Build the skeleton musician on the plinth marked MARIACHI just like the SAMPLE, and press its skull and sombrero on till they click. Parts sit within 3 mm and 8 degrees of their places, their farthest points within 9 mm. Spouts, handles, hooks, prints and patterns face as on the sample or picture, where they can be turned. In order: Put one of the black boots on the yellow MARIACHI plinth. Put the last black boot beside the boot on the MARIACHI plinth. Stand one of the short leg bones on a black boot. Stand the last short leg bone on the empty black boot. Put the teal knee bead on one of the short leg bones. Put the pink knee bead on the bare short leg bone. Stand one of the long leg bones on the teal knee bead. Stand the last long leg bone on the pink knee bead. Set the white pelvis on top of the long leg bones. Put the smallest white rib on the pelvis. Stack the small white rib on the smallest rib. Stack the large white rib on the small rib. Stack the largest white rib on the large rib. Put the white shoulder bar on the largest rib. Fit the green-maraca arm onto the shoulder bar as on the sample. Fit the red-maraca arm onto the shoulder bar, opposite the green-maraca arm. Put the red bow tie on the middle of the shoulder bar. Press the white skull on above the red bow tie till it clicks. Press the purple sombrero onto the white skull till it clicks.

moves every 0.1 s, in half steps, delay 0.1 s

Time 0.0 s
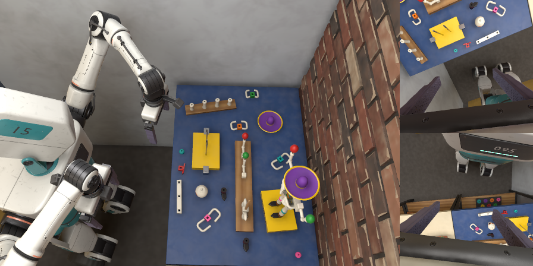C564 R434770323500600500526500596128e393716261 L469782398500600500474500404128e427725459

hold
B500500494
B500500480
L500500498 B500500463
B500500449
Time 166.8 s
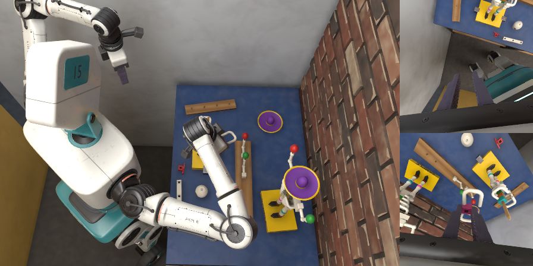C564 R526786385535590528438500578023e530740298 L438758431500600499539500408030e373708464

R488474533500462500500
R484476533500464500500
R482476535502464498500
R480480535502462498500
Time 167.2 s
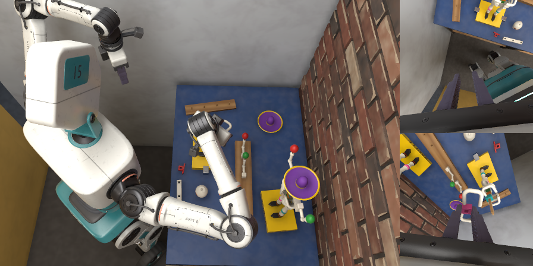C564 R523781391526590535420500561023e531740299 L438758431500600499539500408030e373708464

R478482537500462500500
R476486538500464500500
R474492540500464500500
R474500540500464500500
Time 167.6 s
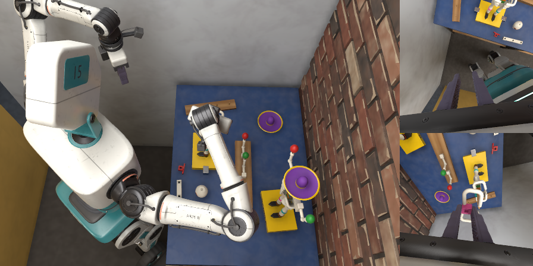C564 R517777400515590542405500533023e532739305 L438758431500600499539500408030e373708464

R476506540500464500500
R482512533502470500500
R485518525502476500500
R491518515500484500500
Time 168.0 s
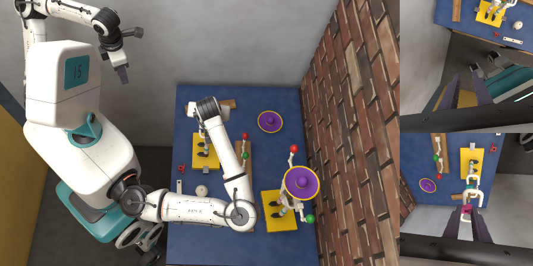C564 R513779408504589544400500509023e534740310 L438758431500600499539500408030e373708464

R496514508500490500500
hold
R500502500
hold
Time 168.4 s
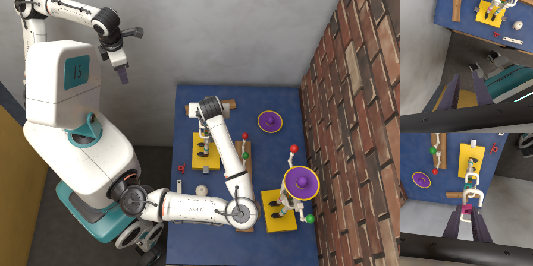C564 R512781410501589545400500502023e534741311 L438758431500600499539500408030e373708464

hold
R502504500498500500500
R504510500
R502514502498500500500e500498500
R502514502e498494500
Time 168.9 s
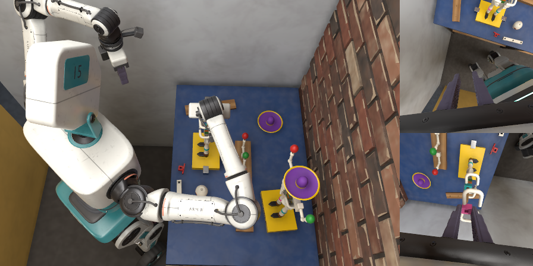C564 R512782410501590544400500502023e534741311 L438758431500600499539500408030e373708465

R500514500e500500498
R500514498
R500514500
R500516500
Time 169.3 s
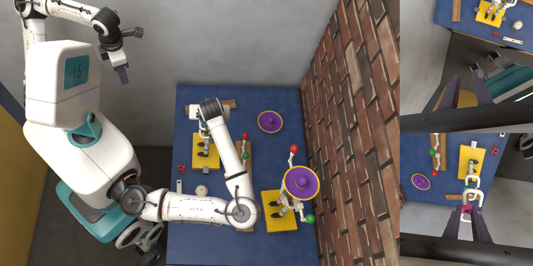C564 R512785410501590544400500502023e534741310 L438758431500600499539500408030e373708465

R500524500
R500534500
R500544500
R500548500
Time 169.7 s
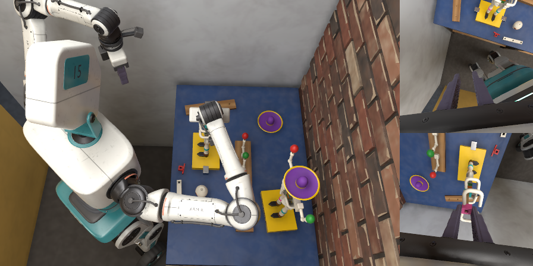C564 R512792410501590543400500502023e535745310 L438758431500600499539500408030e373708465

R500546500
R500538498
R500526500
R500516500
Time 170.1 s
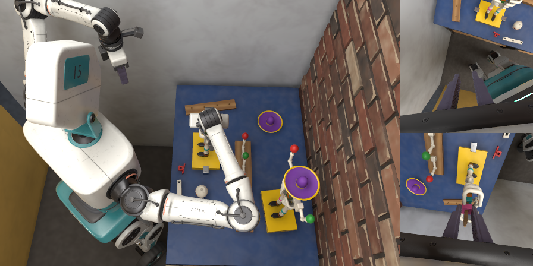C564 R512801410501590544400500502023e535748309 L438758431500600499539500408030e373708465

hold
R500502500
hold
hold
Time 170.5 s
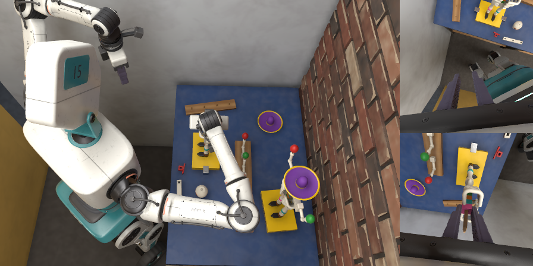C564 R513802410501590544400500502023e535748309 L438758431500600499539500408030e373708465

R500500500500502500512
hold
hold
hold
hold
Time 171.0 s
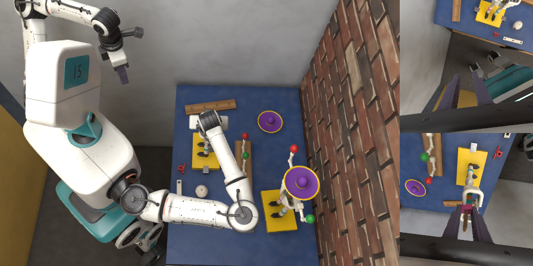C564 R513802410501590544400500503035e535748309 L438758431500600499539500408030e373708465

hold
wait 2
R500488500
R500470500
R500448500
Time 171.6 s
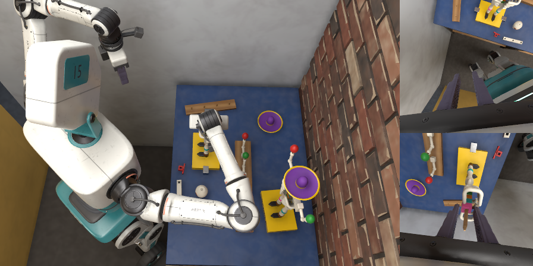C564 R513799410501590544400500503035e535747309 L438758431500600499539500408030e373708465

R500430500e494468506
R500424496498498500500
R495428490496498500500
R482452471490500501500
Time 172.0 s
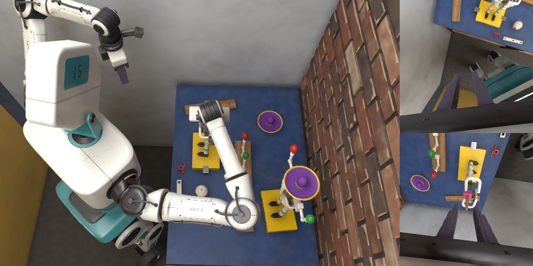C564 R512786409501590543400500502035e534742310 L438758431500600499539500408030e373708465

R471482448486500501500
R460520428480500501500
R455548419476498501500e495500484
R457568422472498500500e501506488
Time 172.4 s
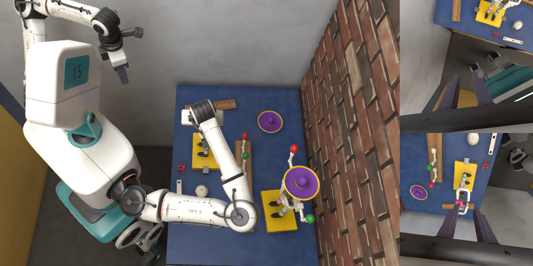C564 R505785397501595532400500502035e533740309 L438758431500600499539500408030e373708465

R461576426472498500496e502510500
R462582430470498502500e505512510
R464586434468498502500e507512520
R466588436468498500500
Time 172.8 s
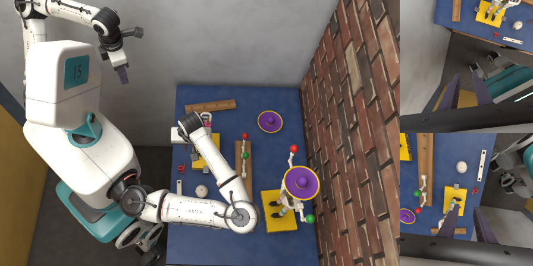C564 R497802381500599511400500501031e533741308 L438758431500600499539500408030e373708465

R468588438468498500500
R470590442468498500500
R473592446468498500500e511528555
R475592449468498500500e508534564
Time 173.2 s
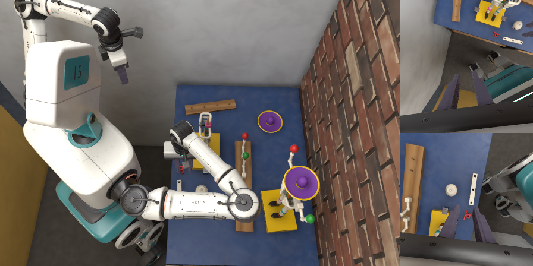C564 R490821367500599486400500499031e536746316 L438758431500600499539500408030e373708464

R477594455468498500500e506544568
R482598461470498500500e500552570
R484596469474498500500
R491584479480498499500
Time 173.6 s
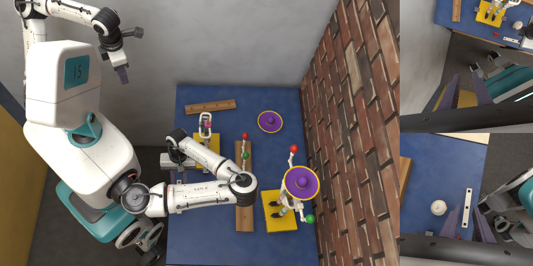C564 R485845357501592461400500497031e536759335 L438758431500600500539500408030e373708464

R495570486484498499500
R498548494492500500500
R498530498
R500514500
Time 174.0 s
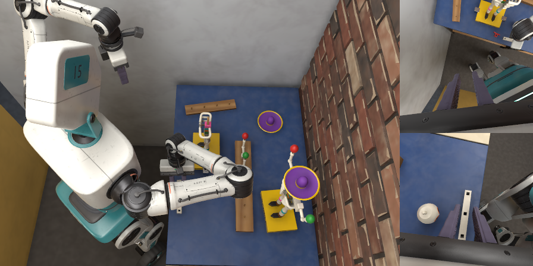C564 R484856355501589454400500497031e535766341 L438758431500600499539500408030e373708464

hold
hold
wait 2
R500510502
R500524504500500498500
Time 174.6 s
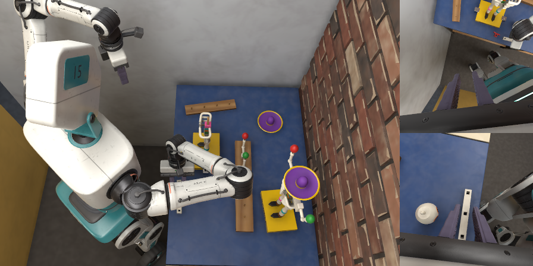C564 R484857355501589454400500497031e535767340 L438758431500600499539500408030e373708465

R500536504
R498540502
R500532500
R500518500
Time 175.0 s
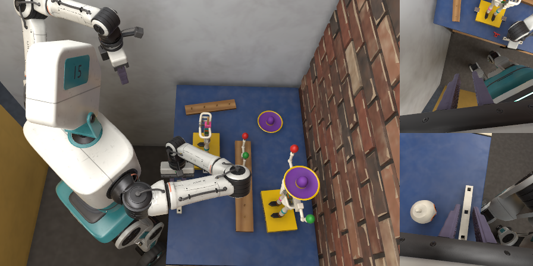C564 R484864356502589454400500497031e534771342 L438758431500600499539500408030e373708465

R500508500
hold
hold
R500500500500500500469
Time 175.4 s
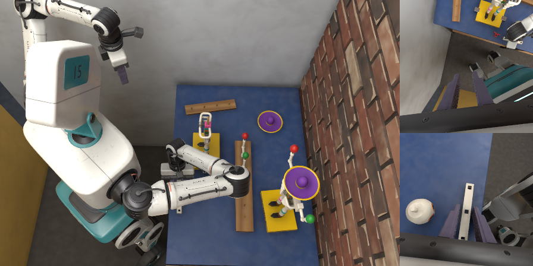C564 R484867356502589454400500497031e534773343 L438758431500600499539500408030e373708465

hold
hold
hold
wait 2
R500484500
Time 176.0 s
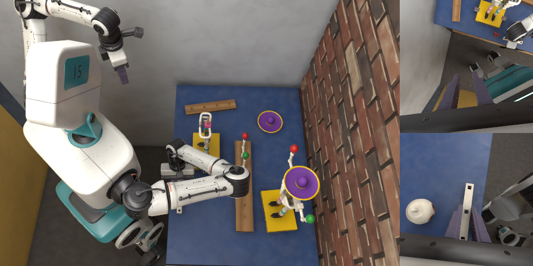C564 R484867356502589454400501497019e534773343 L438758431500600499539500408030e373708465

R500466500
R498446500500508500500
R498434502500516500500
R498434502500526500500
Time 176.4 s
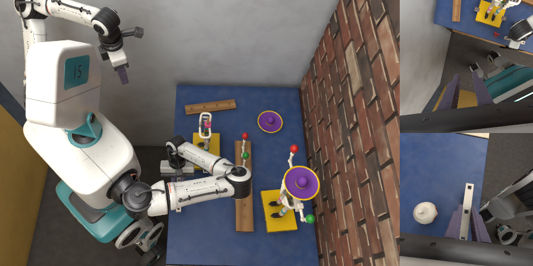C564 R484858356500589455400501501019e535769341 L438758431500600499539500408030e373708465

R498440502500534500500e510462461
R498446504500538502500
R496448504498538502500
R498448504498538500500
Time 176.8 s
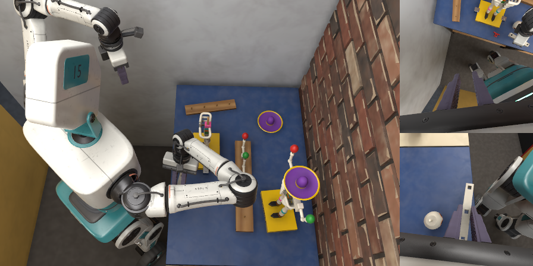C564 R483843357486589457404500530019e537760330 L438758431500600499539500408030e373708465

R498450506500538500500
R498452508500538500500
R500452508500536500500
R500452508498536500500
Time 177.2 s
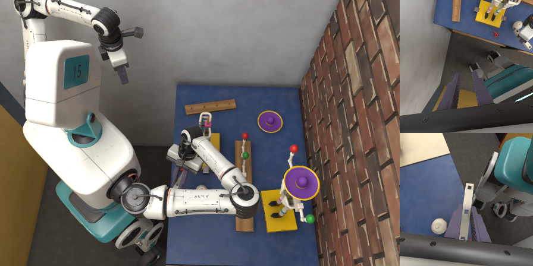C564 R483832359475590463417500555019e537755320 L438758431500600499539500408030e373708465

R500454508498538500500
R501456512500538500500e494476464
R501456512500536500500e494478464
R503456512500536500500
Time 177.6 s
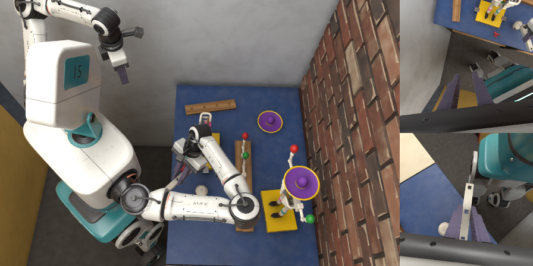C564 R483822361466590471436500577019e536751312 L438758431500600499539500408030e373708465

R505456514500538502500
R505456516500538502500
R505458516500536500500
R505458516500536500500
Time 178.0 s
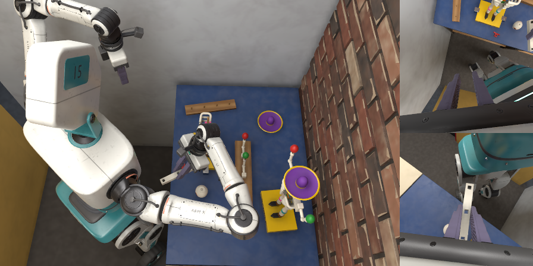C564 R484814364459589481457500590019e535750306 L438758431500600499539500408030e373708465

R505458518498538500500
R507460520500538500500
R507462520500536500500
R507460520500536500500
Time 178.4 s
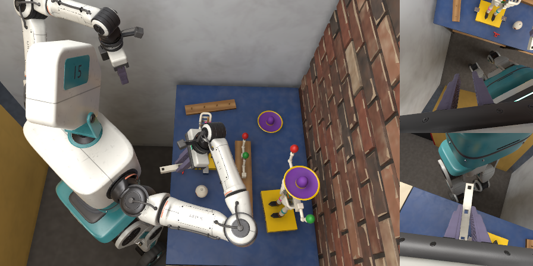C564 R486805368456590493484500599019e533748300 L438758431500600499539500408030e373708465

R509460519500538502500e489486479
R511462521500538502500e491490479
R511462523500538500500e493492486
R512464525500536500500
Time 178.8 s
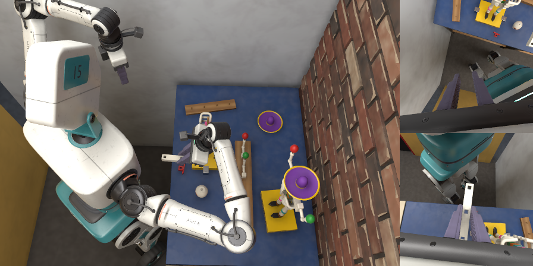C564 R488795373456589507516500599019e530746295 L438758431500600499539500408030e373708465

R512464527500536500500
R514464527500538500500
R514464527500538500500
R516466529502536500500
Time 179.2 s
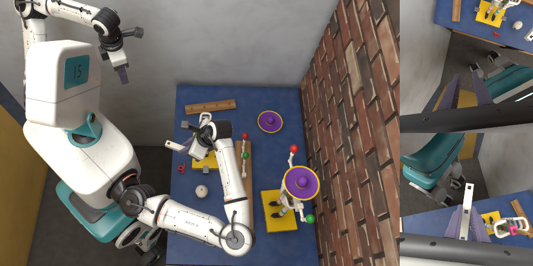C564 R491787379459589519543500590019e530744293 L438758431500600499539500408030e373708465

R516468531502536500500
R518470533500538502500
R518470533500538502500
R520470535500538500500e496478508
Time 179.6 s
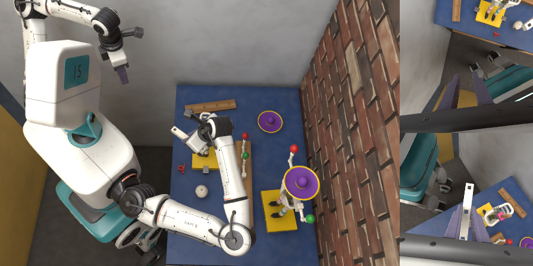C564 R495780386466589530567501574019e529742294 L438758431500600499539500408030e373708465

R522472537500536498500e499478510
R522476539502536500500e499480514
R525478541502538500500e499478514
R527482540500538500500
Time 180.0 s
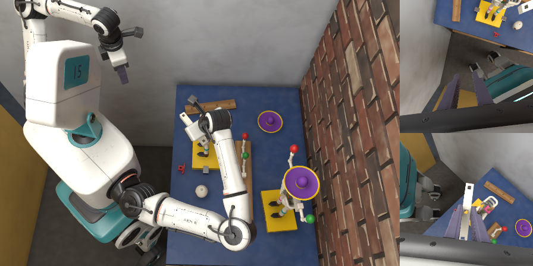C564 R500775394476589539585500553019e529737297 L438758431500600499539500408030e373708464

R527486542500538500500
R529496544502538500500
R531502544502538500500
R532512540500536500500
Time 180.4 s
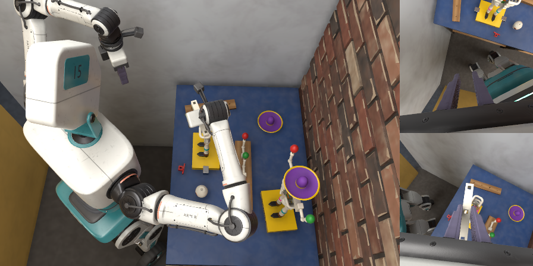C564 R506774404488589544597500526019e529733303 L438758431500600500539500408030e373708465

R532522536500536500500
R526530528502532500500
R517530517502526500500e498492508
R510524507502518500500
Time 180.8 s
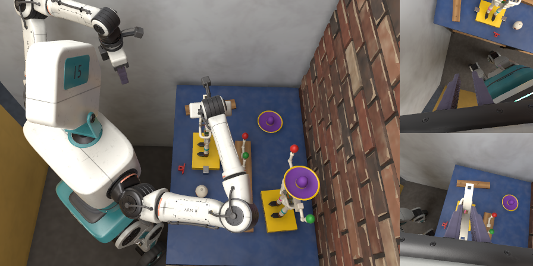C564 R511779410497589546600501505019e530731306 L438758431500600499539500408030e373708465

R504514504500510500500
R502508500500504500500
hold
hold
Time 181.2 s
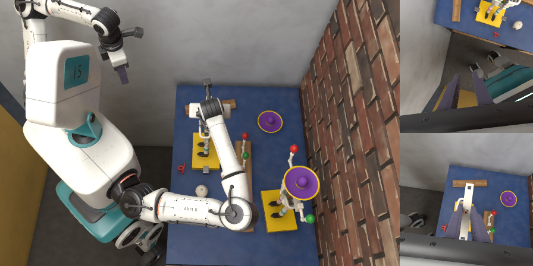C564 R513782410501589546600500498019e530731306 L438758431500600499539500408030e373708465

hold
R500506500
R500510500498500498500
R498514500
R498514500
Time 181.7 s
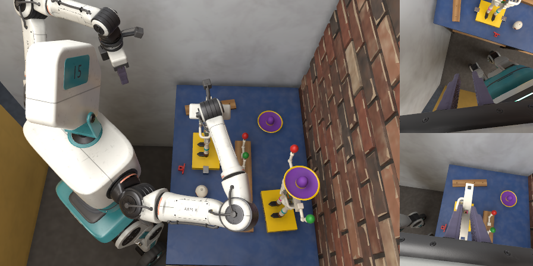C564 R513783410501589546600500498019e530731307 L438758431500600499539500408030e373708465

R500514500
R502514500
R500514500
R500516500
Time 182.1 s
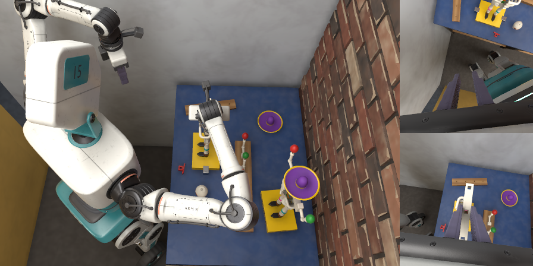C564 R513786410501589545600500498019e530732307 L438758431500600499539500408030e373708465

R500528500
R500540498
R500542498
R500538500
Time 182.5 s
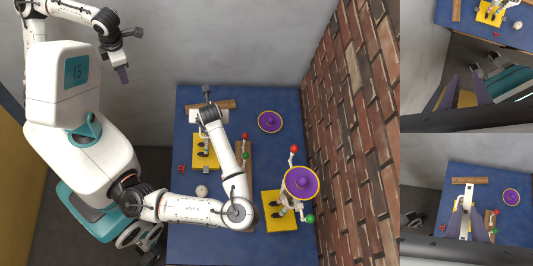C564 R512793410501589546600500498019e531735307 L438758431500600499539500408030e373708465

R500526500
R500516500
R500508500
hold
